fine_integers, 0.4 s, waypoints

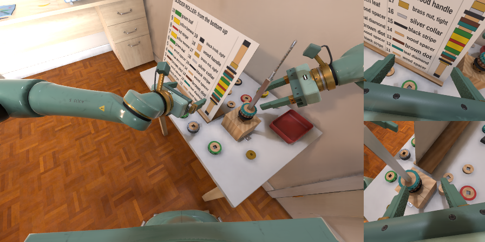R 503 -281 847, 18 69 -70, 97 -25 0, 63. L 537 -38 843, 66 -58 -47, -66 -75 -1, 110. Base. Camera 216 -4 1185, 53 -2 -85, -5 -100 0
50333,-28086,84730,-20062,-15467,-8359,6273,53747,-3834,84338,22617,-8640,13631,11000,0,0,0

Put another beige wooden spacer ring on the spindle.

58397,-27106,81434,-20555,-14768,-8786,4283,53781,-3827,84296,22617,-8637,13619,11000,3,0,0
